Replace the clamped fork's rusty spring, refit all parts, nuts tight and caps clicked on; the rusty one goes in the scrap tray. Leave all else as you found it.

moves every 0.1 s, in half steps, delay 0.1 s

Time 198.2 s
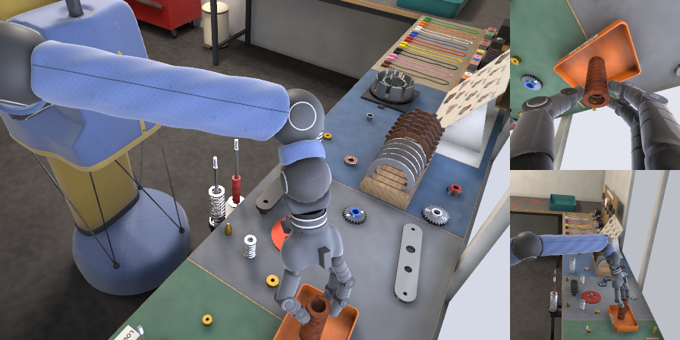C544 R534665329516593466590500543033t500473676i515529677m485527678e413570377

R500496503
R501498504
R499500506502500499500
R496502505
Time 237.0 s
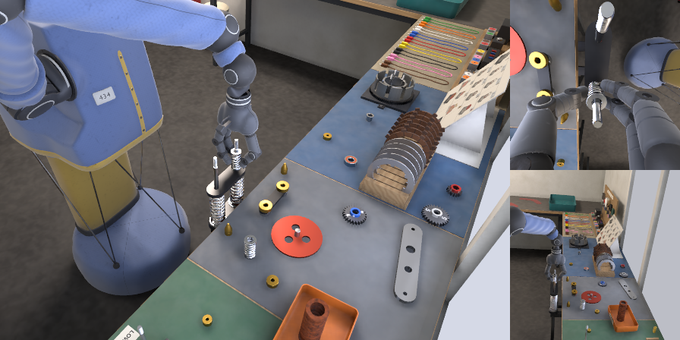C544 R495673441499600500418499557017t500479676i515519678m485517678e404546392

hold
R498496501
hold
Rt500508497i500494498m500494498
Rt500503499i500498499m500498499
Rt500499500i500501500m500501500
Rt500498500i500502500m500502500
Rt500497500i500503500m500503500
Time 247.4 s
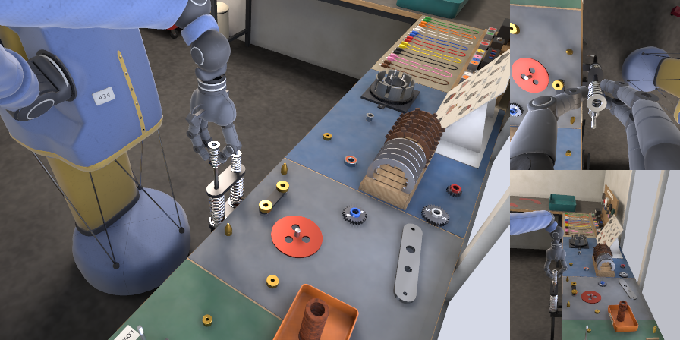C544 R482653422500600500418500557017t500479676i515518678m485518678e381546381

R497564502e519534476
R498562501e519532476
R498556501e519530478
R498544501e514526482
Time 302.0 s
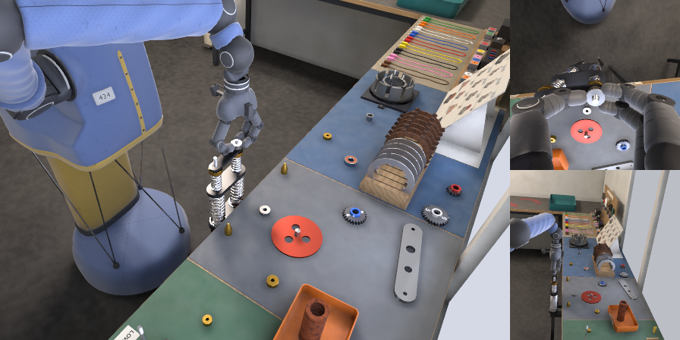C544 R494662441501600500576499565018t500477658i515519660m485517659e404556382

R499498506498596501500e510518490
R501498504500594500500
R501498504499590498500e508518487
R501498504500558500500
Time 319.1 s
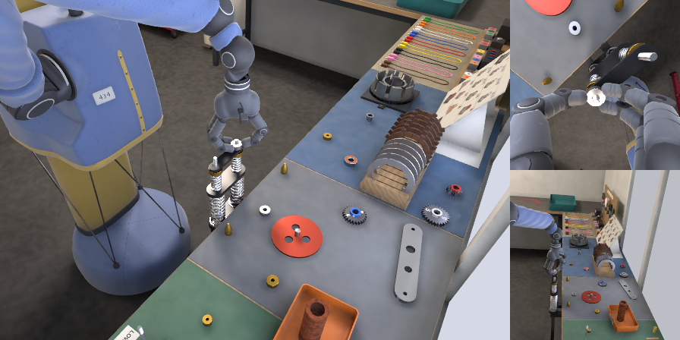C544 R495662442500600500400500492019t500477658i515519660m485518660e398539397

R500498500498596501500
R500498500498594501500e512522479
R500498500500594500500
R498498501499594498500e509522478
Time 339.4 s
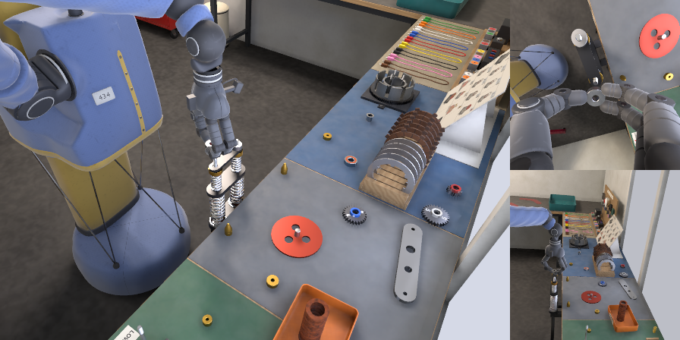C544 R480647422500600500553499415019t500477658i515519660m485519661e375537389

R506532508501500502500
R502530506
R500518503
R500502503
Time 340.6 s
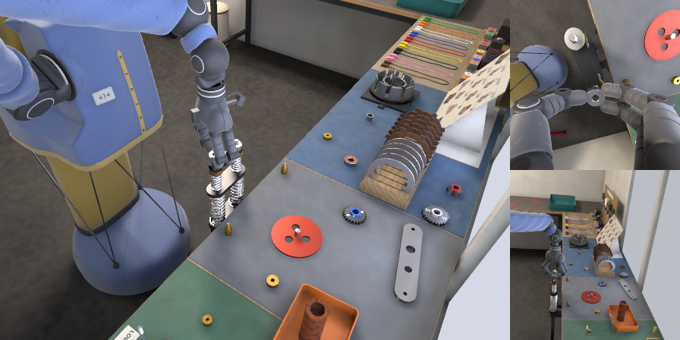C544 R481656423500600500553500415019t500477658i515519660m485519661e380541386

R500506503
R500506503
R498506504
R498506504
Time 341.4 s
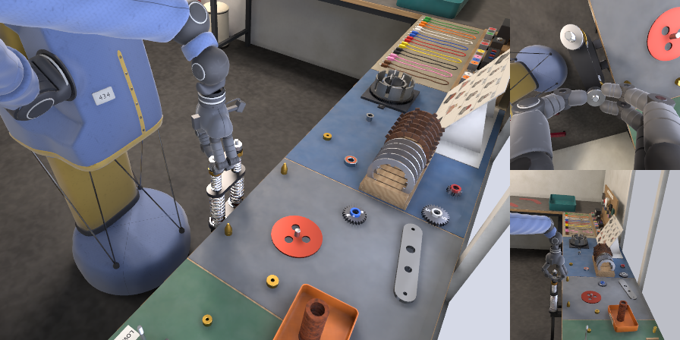C544 R481661423500600500553500415019t500477658i515519660m485519661e381542384

R500504503
R497504502
hold
R500498503
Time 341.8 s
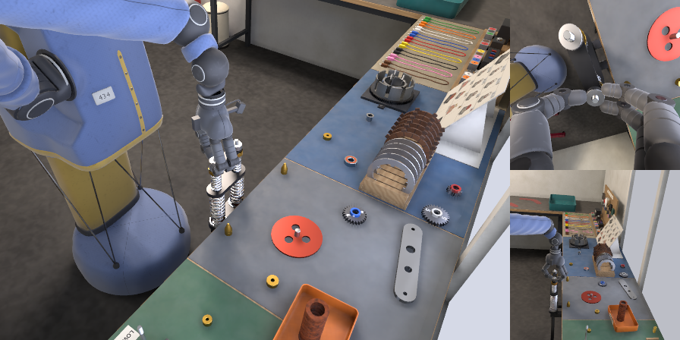C544 R482661423500600499553499415020t500476659i515519660m485519660e382543384

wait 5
R497498502500522500500
R498498504500548500500
R500498503503570500500
R500498503502588499500e504520479
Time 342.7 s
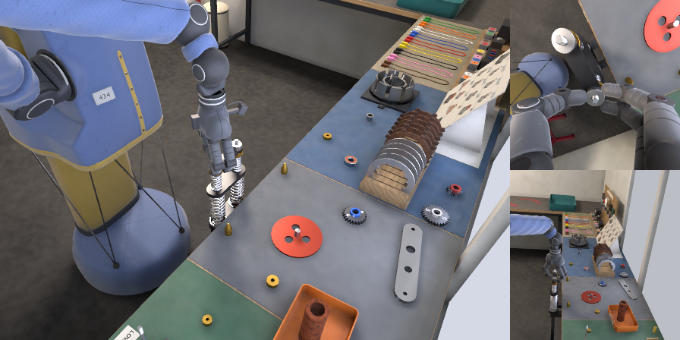C544 R482661423500600499537499407020t500476659i515519660m485519660e382544383

R500498503500594500500
R500498503500594500500
R500498503500594500500e505520484
R500498503500596500500
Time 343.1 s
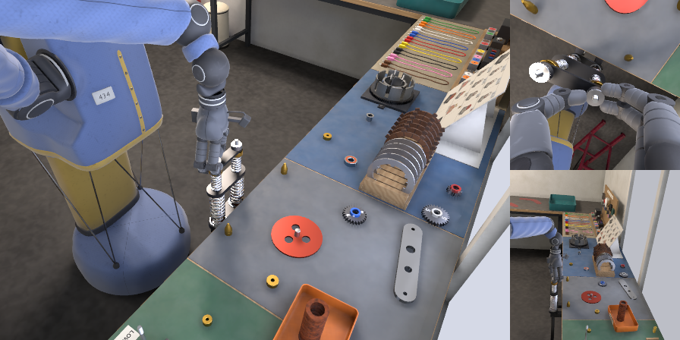C544 R482661423500600500469500405020t500476659i515518660m485519660e383548379

R500498503500594500500
R500498503500594500500e505520484
R501498502500596500500
R501498502500594500500e504520485
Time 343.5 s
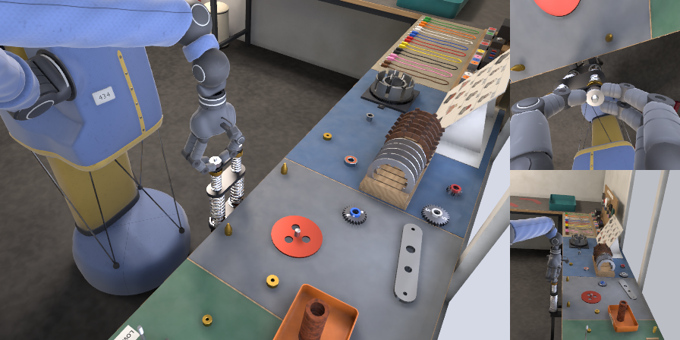C544 R482661423500600500414500449020t500476659i515518660m485519660e384552376

R500498500500594500500
R500498500499594498500e504518485
R500498500499594498500
R500498500500594500500e504518485
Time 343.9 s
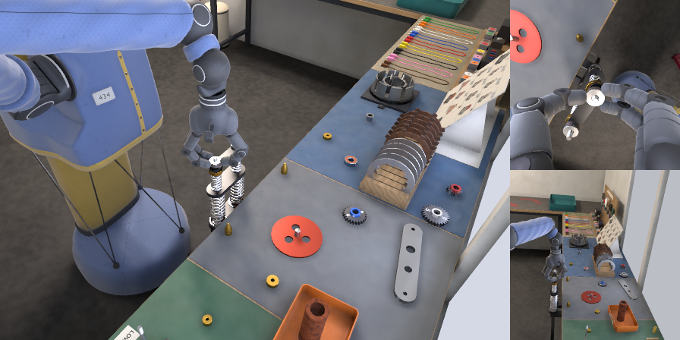C544 R482661423500600500402500520020t500476659i515518660m485519660e385555374

R500498500500594500500
R498498501500594500500e503518488
R498498501500596500500
R498498501499594498500e502516489
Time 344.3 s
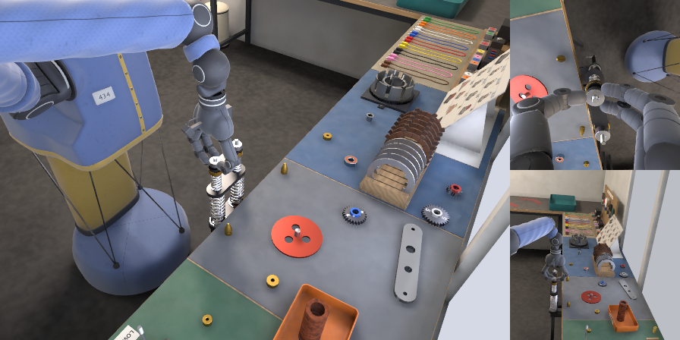C544 R482661423500600500439500580020t500476659i515518660m485519660e386559371

R498498501499590498500e499502498
R498498501498590501500e494486509
R498498501498588501500e496490505
R498498501500592500500
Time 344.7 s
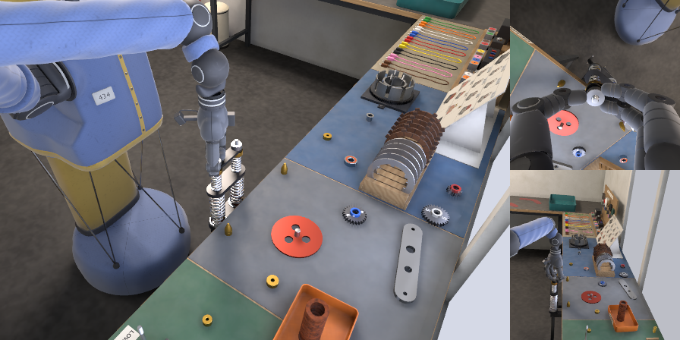C544 R481661423500600500505500600020t500476659i515519660m485519660e386559371

R498498501500594500500e500516487
R498498501500592500500
R498498501498588501500e500504497
R498498501498588501500e494482512
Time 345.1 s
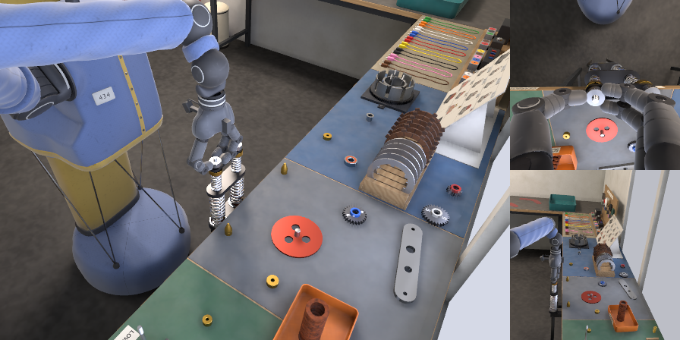C544 R481661423500600501569499573020t500477659i515519660m485519661e387561369

R497498502498592501500e496486508
R497498502500594500500
R498498501500594500500e504516489
R498498501500592500500
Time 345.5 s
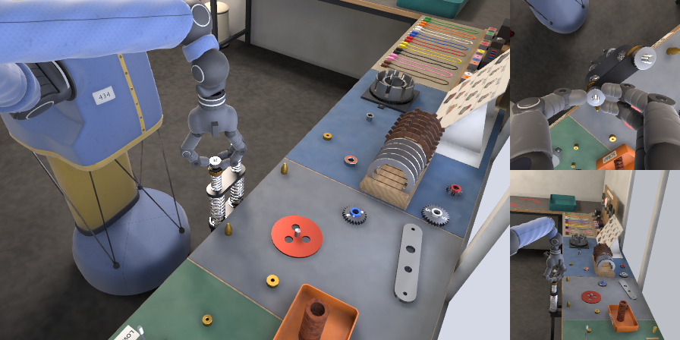C544 R481661423500600500599500511020t500477659i515519660m485520661e386559370

R498498504498564501500
R497498502498526501500
R498498501500506500500
hold
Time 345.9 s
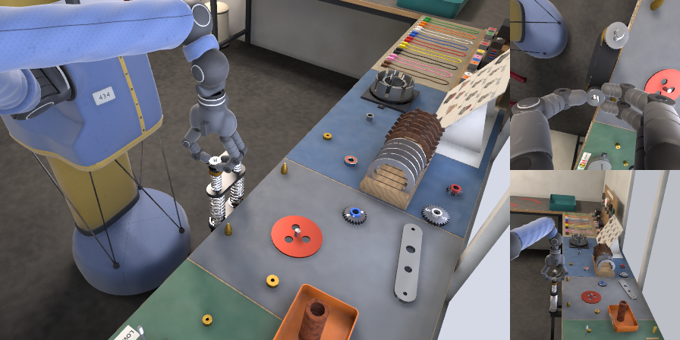C544 R481661423501600500594499465020t500477659i515519660m485519661e387561369

R500498503500500500500
hold
hold
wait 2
R498498501500494500500t500503499i500497498m500496498e497494502
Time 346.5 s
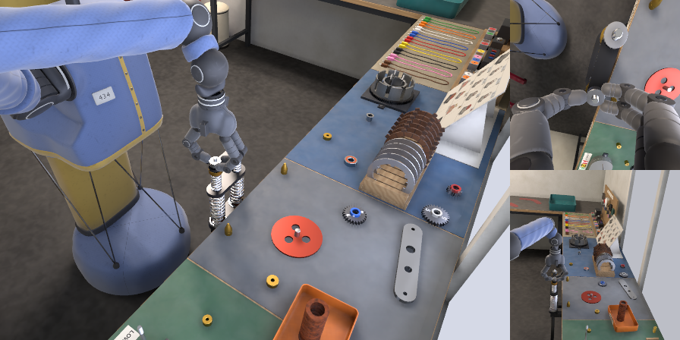C544 R481661423501600500593499464020t500477659i515519660m485519660e387562369

R497498502501488502500t500501500i500499500m500499500e494486509
R497498502500476503500t500499500i500502500m500502500
R498498501500458500500t500497500i500503500m500503500
R498498501500434500500t500496500i500504500m500504500e494494502
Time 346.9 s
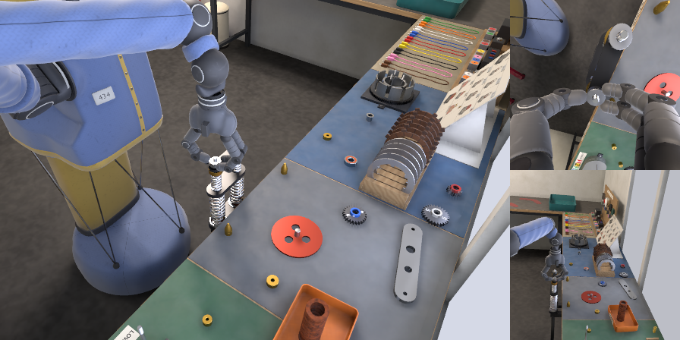C544 R481661423500600500596500474021t500476659i515520661m485520661e387559371

R498498501500414500500t500495500i500506500m500506500
R501496504500408500500t500498500i500505500e496488508
R500498503500406500500t500500499
R500498503500406500500i500501499e494486509
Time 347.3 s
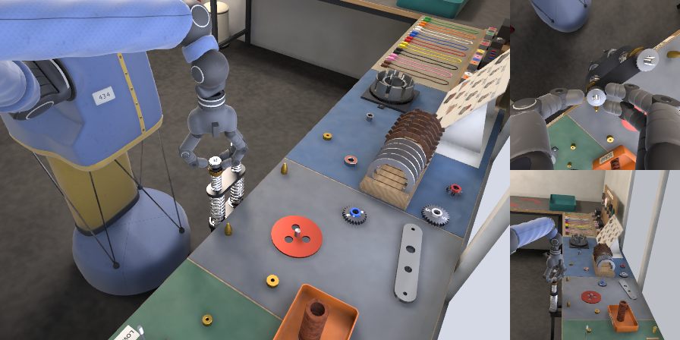C544 R481662423500600500594500533032t500471659i515526661m485525661e385557372

R500498503500406500500
R500496503500404500500e494486509
R501498502500404500500i500499500
R500496503500406500500e496486511
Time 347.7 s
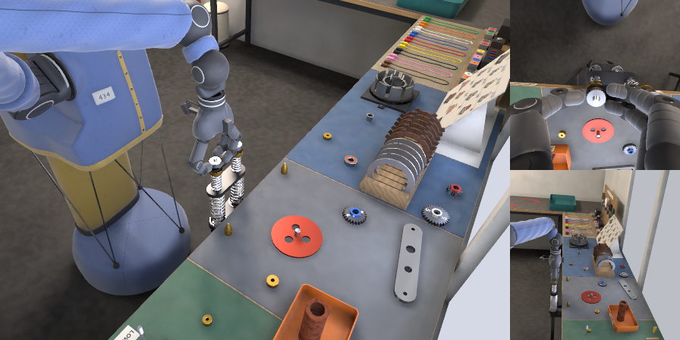C544 R481662423500600500548500588032t500472658i515527660m485526661e384553375

R500498503500406500500
R500498503499406498500e494486512
R501498502499406498500
R501496504500406500500e495486514
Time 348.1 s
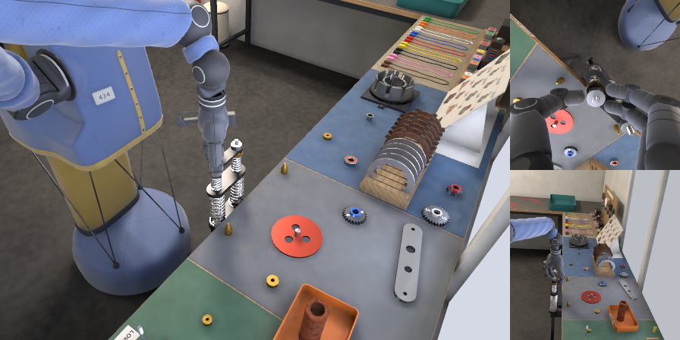C544 R481662423500600500478500598031t500472658i515526660m485526661e383549378

R500498503500406500500
R501496504500404500500e497486512
R500496503500406500500
R500498503500406500500e496484515
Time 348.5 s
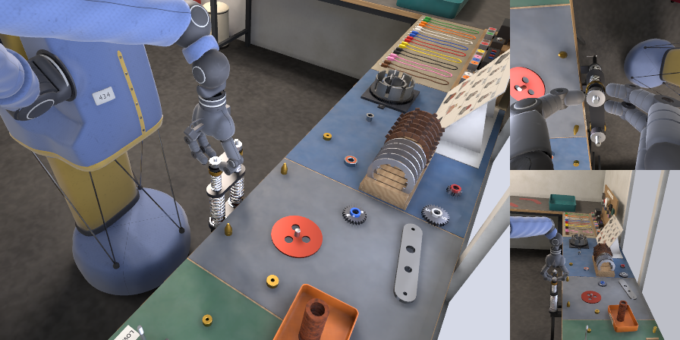C544 R482662423500600500419500558031t500472658i515526660m485526661e383546381

R500498503500406500500
R498496504500406500500e495484516
R498498504500406500500
R501498504500406500500e495484516
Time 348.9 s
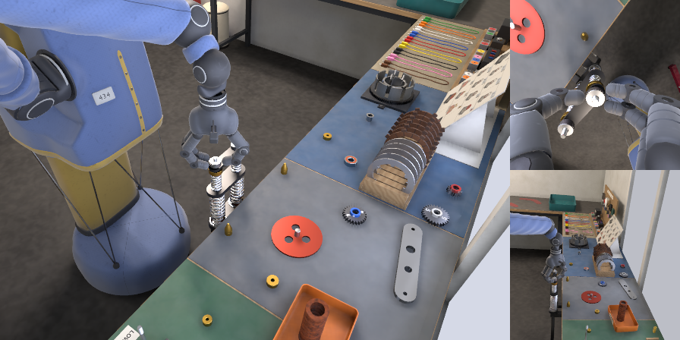C544 R482661423500600500401500489031t500472658i515526660m485526661e382542385

R500496503500406500500
R498498504500406500500e495482516
R498498504502406499500
R500496503502406499500e494484519
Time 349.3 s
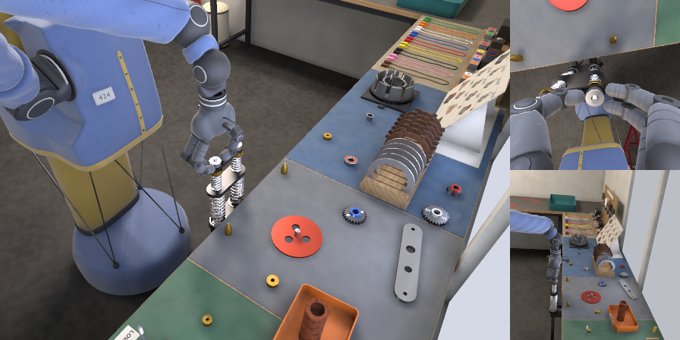C544 R482662423500600500433500426031t500472658i515526660m485526661e381538390

R500498503500404500500
R498498504500404500500
R500496503500408500500e497482520
R498498501500408500500
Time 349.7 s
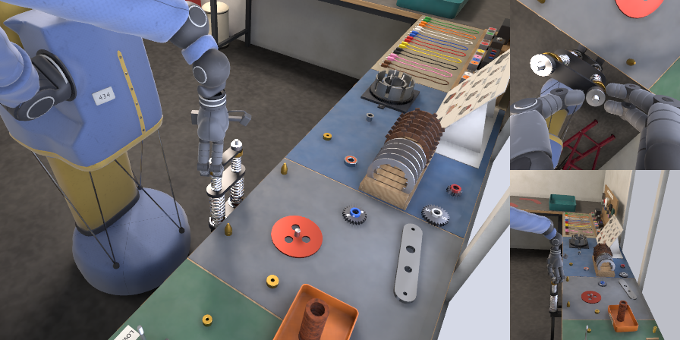C544 R481662423500600500500500400031t500472658i515526660m485526661e380534395

R497496502500414500500
R500496503500450500500
R500498503500484500500
hold
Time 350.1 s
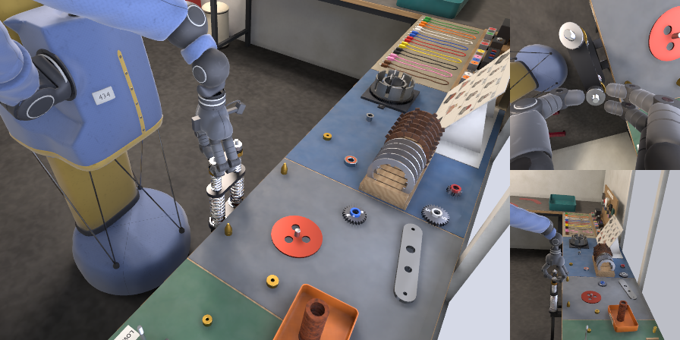C544 R481661423500600500554500416031t500472658i515526660m485526661e379530399

hold
Rt500505500i500495500m500494499
hold
hold
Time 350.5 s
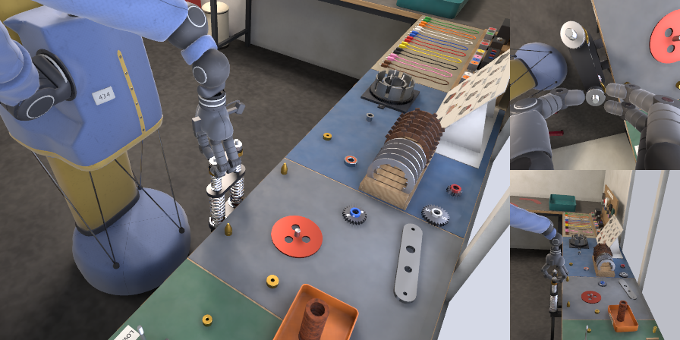C544 R481662423500600500555500417030t500473658i515525660m485526661e379530399

Rt500498500i500495500m500495500
Ri500495500m500495500
Ri500501500m500495500
Rt500501500i500499500m500500499
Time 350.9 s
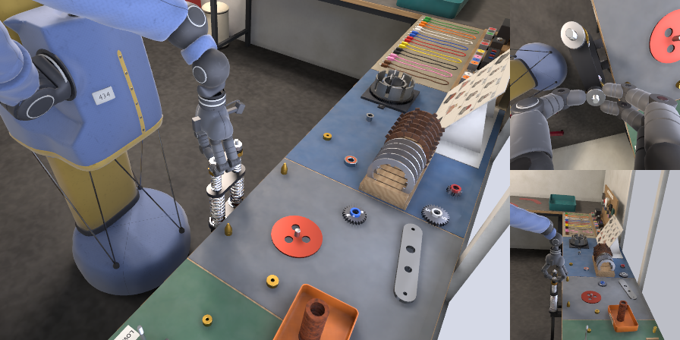C544 R481662423500600500555500417023t500474659i515520660m485519660e379530399

Rt500504499i500498499m500499499
Rt500506498i500495498m500497498
Rt500503499i500497499m500498499
R500496503499506498500t500503499m500497499
R500496503499526498500i500497499e502526466
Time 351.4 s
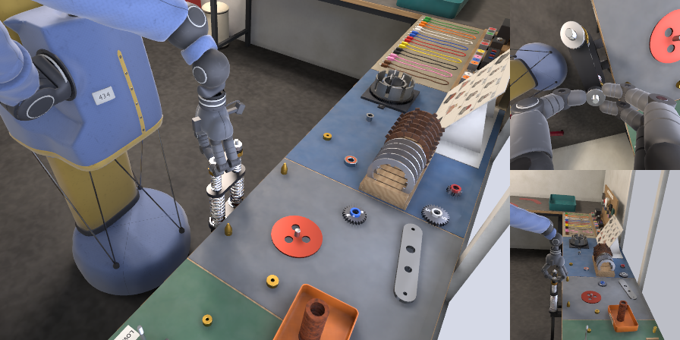C544 R481662423500600500555500416021t500476658i515519660m485518660e380530399

R500496503500550500500t500504498i500496498e507546440
R501498502500572500500m500496498
R502498503500588500500t500505498i500495498m500495498
R501496504500594500500t500506497m500496498
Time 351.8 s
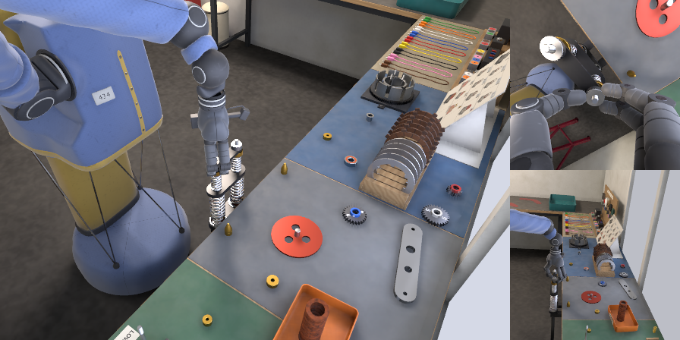C544 R481662423500600500514500401020t500476658i515519660m485518660e380537391

R501496502500594500500e506522478
R501496502500596500500t500507497i500494497m500494497
R501496502498596501500i500494498
R501496502498594501500e507518482
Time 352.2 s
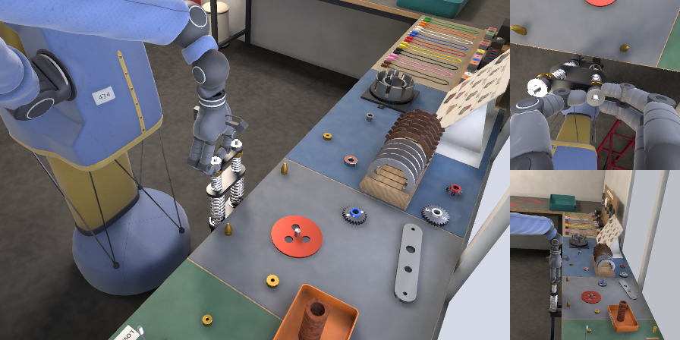C544 R482662423500600500444500417019t500476658i515518660m485517660e381542385

R501496502500594500500
R501496502500594500500e504518482
R500496500500596500500
R500496500498594501500
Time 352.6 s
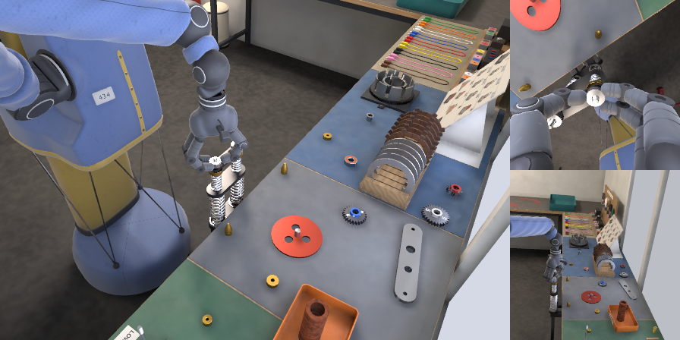C544 R482662423500600500403500475019t500476658i515518660m485518660e382545382

R500496500498592501500e505518484
R500496500500596500500
R498496501500594500500e504518482
R498496501500596500500
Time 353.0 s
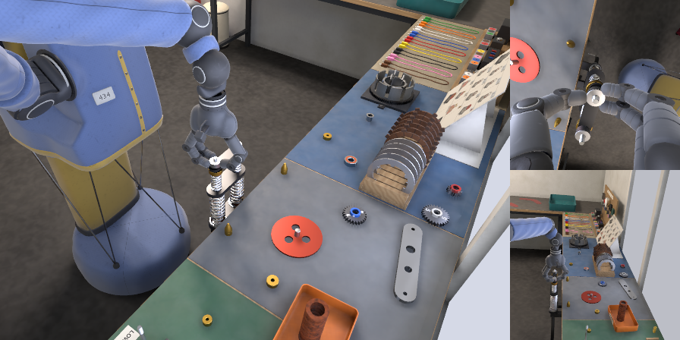C544 R482662423500600500411500545019t500477658i515518660m485518660e384550378

R498496501500596500500e505518486
R498496501500594500500
R498496501500594500500e505518486
R498496501500594500500
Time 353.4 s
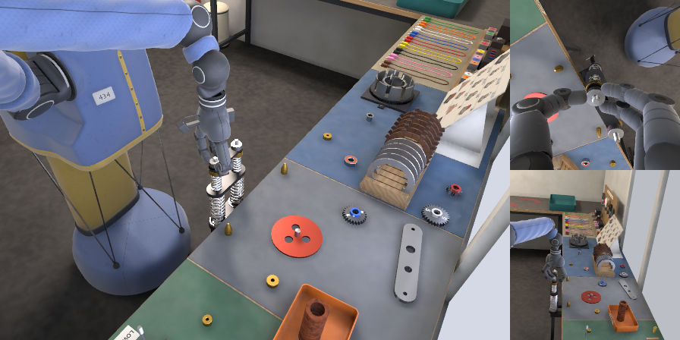C544 R482662423500600500464500593019t500477658i515518660m485518660e385553375

R500496503500594500500e506518488
R500496503500594500500
R498496504500594500500e506516488
R498496504500594500500
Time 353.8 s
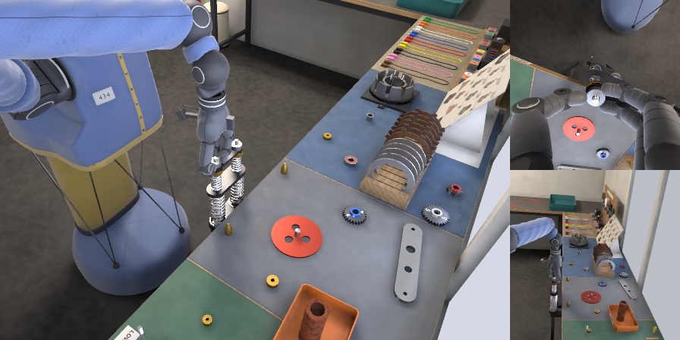C544 R482662423500600500535500594019t500477658i515519660m485518660e386557372

R498496504500594500500e504516489
R498496504500596500500
R498496504500592500500e506516491
R500496503500588500500
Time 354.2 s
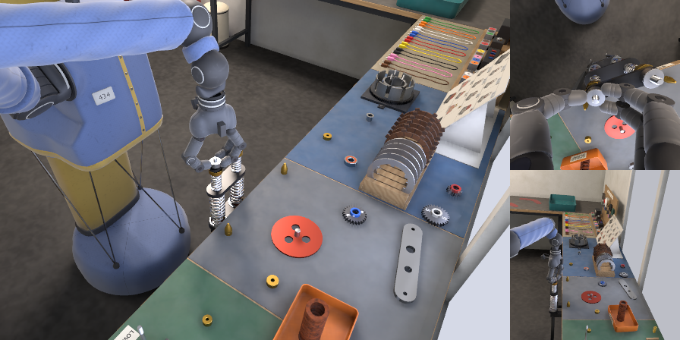C544 R481662423500600500588499547019t500477658i515519660m485518660e387560370

R501496504500588500500e498490507
R501496504500586500500e495480514
R499496506498586501500
R501496504500558500500
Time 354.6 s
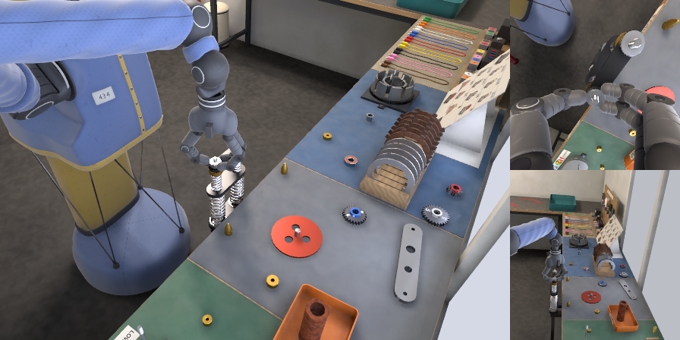C544 R481662423500600500598500481019t500477658i515518660m485518660e386558371

hold
hold
R500496503500496500500t500506498e494488509
R500496503500490500500t500502499i500498499m500498499e490476517
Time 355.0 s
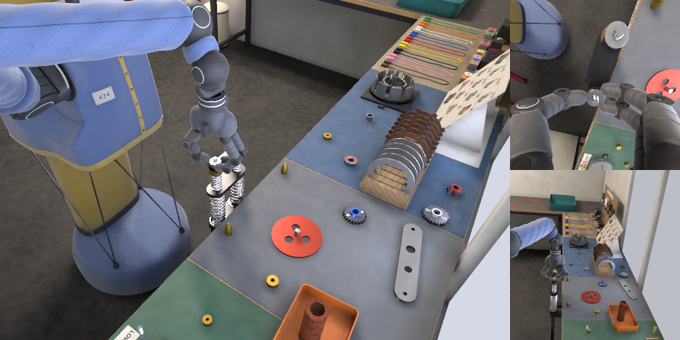C544 R481662423500600500594500465019t500476658i515518660m485517660e387560370

R500496503497474500500t500499500i500501500m500501500e490472520
R500496503499456498500t500498500i500502500m500502500
R500496503500434500500t500497500i500503500m500504500e494486509
R500498503500414500500t500496500i500504500m500504500
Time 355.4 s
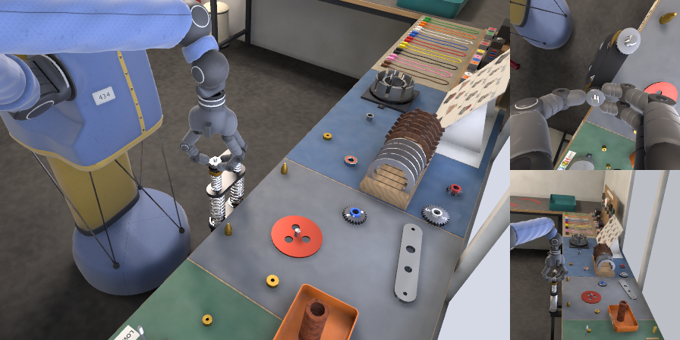C544 R481662423501600500599499490023t500474659i515520661m485519660e385555374

R498498504500406500500t500496500i500506500m500507500e496486511
R498498501500406500500t500499500
R498496501500408500500t500501500e494486512
R500498500500410500500
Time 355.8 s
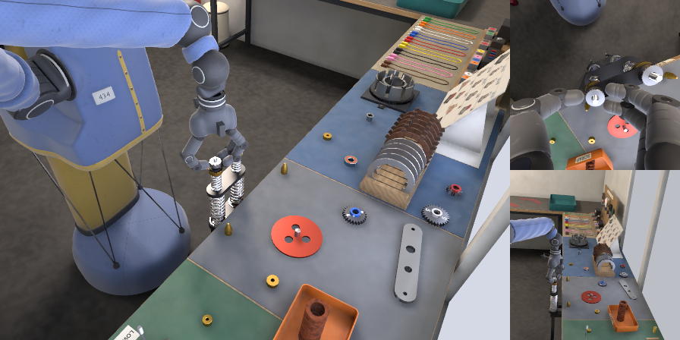C544 R481662423500600500582500557032t500471658i515526661m485525660e384551377

R501496502500414500500e502502499
R500496503500410500500
R500498503500408500500
R500498503499406498500e495486514
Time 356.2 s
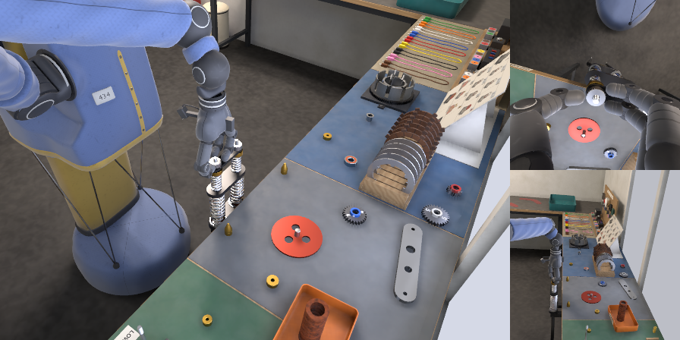C544 R482662423500600501527499596031t500472658i515526661m485526660e383549378

R500498503499406498500
R501496504500406500500e496484515
R500496503500404500500
R500496503500408500500e496484515
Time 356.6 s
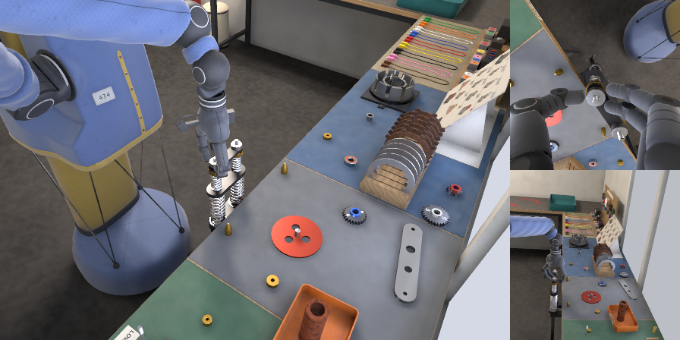C544 R482662423500600500456500590031t500472658i515526661m485526660e382545382

R500498503500406500500
R501498504500406500500e498484517
R500498503500404500500
R500496503499404498500e496482518
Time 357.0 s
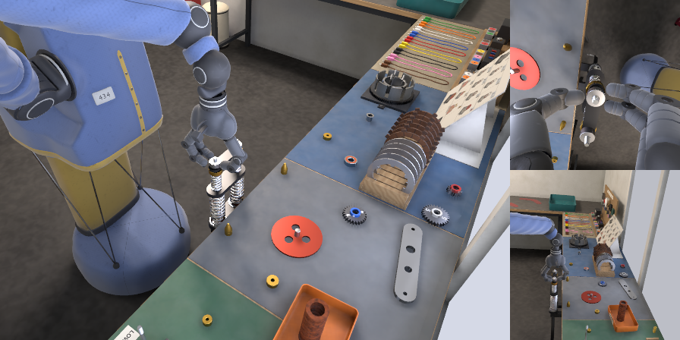C544 R482662423500600500407500538031t500472658i515526661m485526660e382541386

R500496503499406498500
R498496504500406500500e496484518
R498498504500406500500
R500496503500408500500e497484520
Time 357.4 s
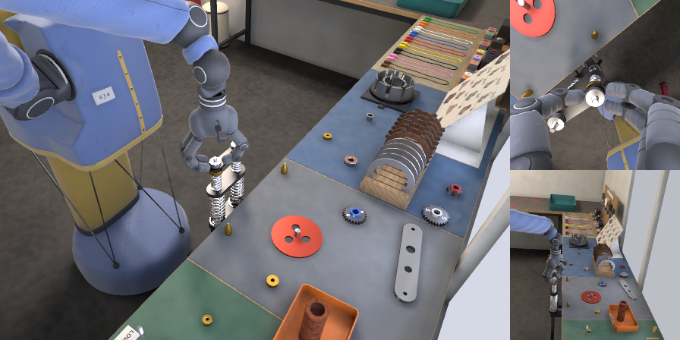C544 R482662423500600500406500466031t500472658i515526661m485526660e381537390

R500498503500408500500
R498498504500406500500e497484522
R498496504500406500500
R500496503500406500500e497482522
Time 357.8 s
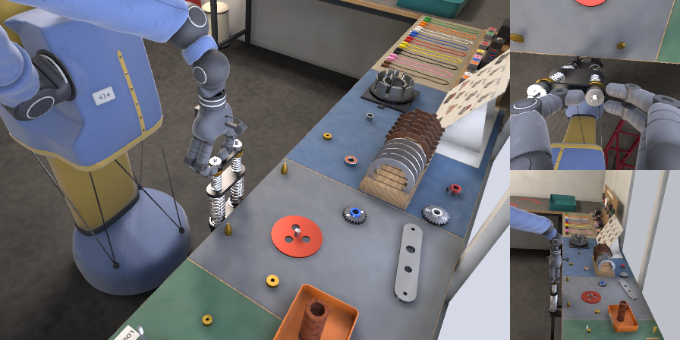C544 R482662423500600500452500412031t500472658i515526661m485526660e380533396

R498498501500406500500
R498498504500404500500e498484524
R498498504500404500500
R500496503500410500500e498484524
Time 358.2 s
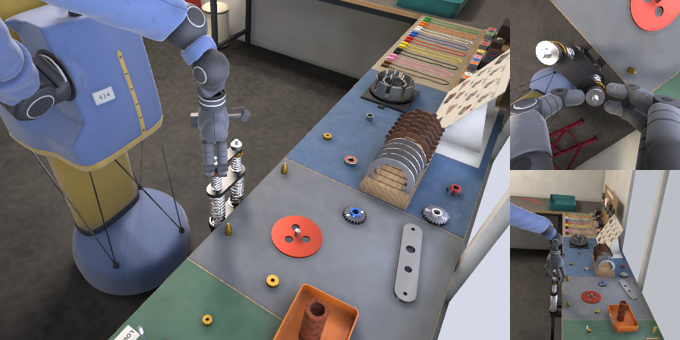C544 R481662423500600500523500403031t500472658i515526661m485526660e379529402

R498496501500444500500
R500498503500480500500
R498498501
hold
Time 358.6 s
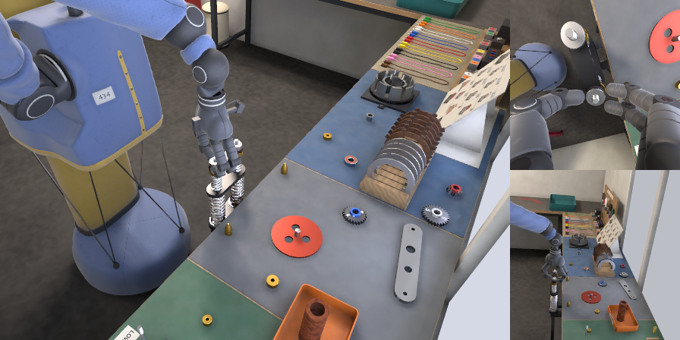C544 R481662423500600500555500417031t500472658i515526661m485526660e379526406

hold
hold
Rt500506500i500494499m500495499
hold
Rm500495500
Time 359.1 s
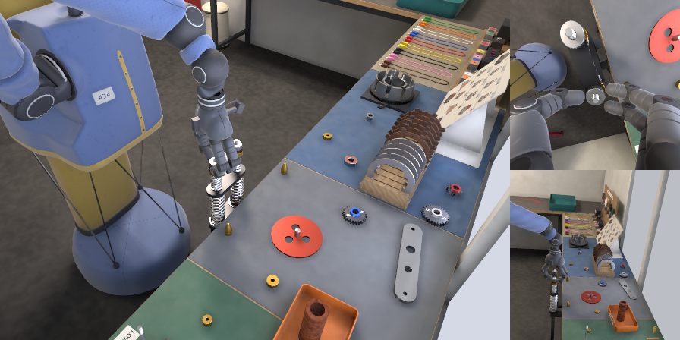C544 R481662423500600500555500416030t500473659i515525661m485526660e379526405

Rt500498500i500495500m500495500
Ri500500501m500495500
Rm500495500
Ri500501500m500495500
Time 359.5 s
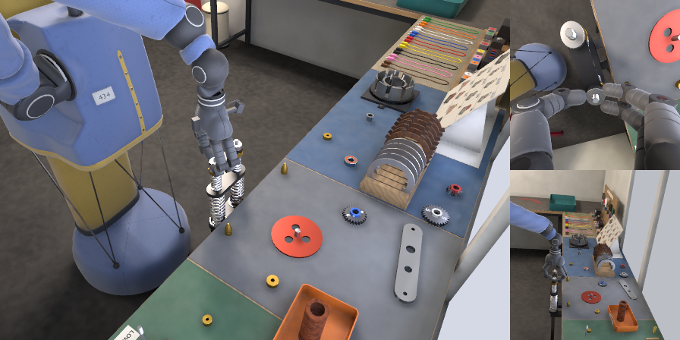C544 R481662423500600500555499416023t500475659i515520660m485519660e379526406

Rt500502499i500498499m500500499
Rt500505498i500496498m500499498
Rm500499499
R501498504500510500500m500498499e504512482
R501496504500532500500i500496499m500497499e506532451
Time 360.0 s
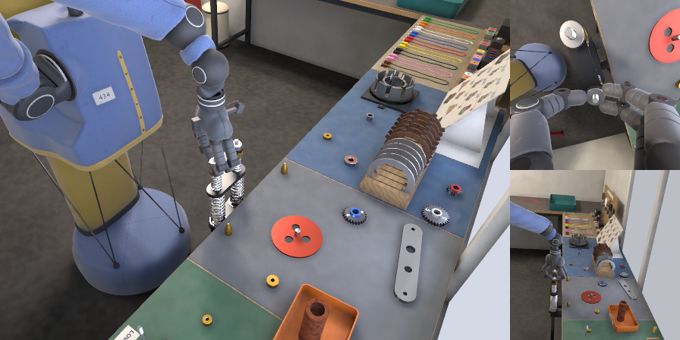C544 R481662423500600500554500416021t500476658i515520660m485518660e379526405

R501498504500556500500t500504498i500496498m500496498e511558417
R500498503500578500500e512562419
R501498502500592500500i500495498m500495498
R501496504500594500500t500506498
